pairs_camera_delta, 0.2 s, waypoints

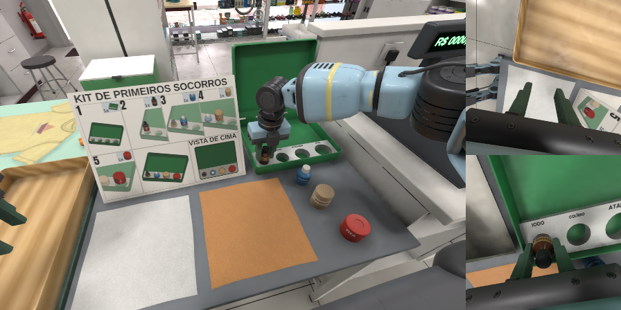R 101 0 633, 0 71 70, 97 -17 17, 33. L -368 128 326, 0 71 71, -27 -68 68, 40. Base. Head -15 45. Camera 1301, 0 -71 -71

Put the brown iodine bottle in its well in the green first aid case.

R: position x=+0 y=+4 z=+4 rotation rx=+0.1 ry=+0.0 rz=+0.0 grip=-6 | L: position x=+0 y=+0 z=+0 | base forward=+0 left=+0 turn_left=+0.0
